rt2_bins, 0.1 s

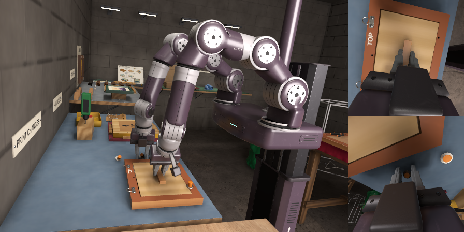R 445 -127 899, -5 -25 -97, 98 -18 -1, 28. L 410 60 921, 0 -53 -85, -100 0 0, 19. Base. Camera 604 846 1310, -27 -94 -22, -96 26 10

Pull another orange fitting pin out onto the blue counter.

0 128 128 133 128 128 128 178 128 128 128 128 128 128 255 128 128 128
